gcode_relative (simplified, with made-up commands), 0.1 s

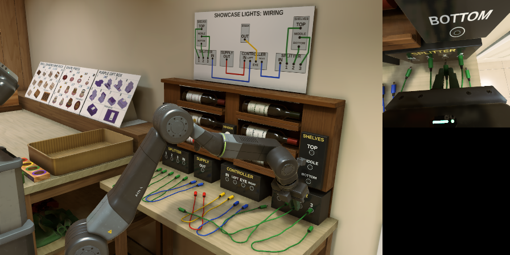R 681 -331 850, 52 0 -85, -1 -100 0, 11. Base. Camera -347 -797 1414, 70 66 -26, 69 -72 1

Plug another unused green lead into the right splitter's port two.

G91 G1 X0.7 Y-0.9 Z-2.2 A0.0 B0.0 C0.0 S0.4
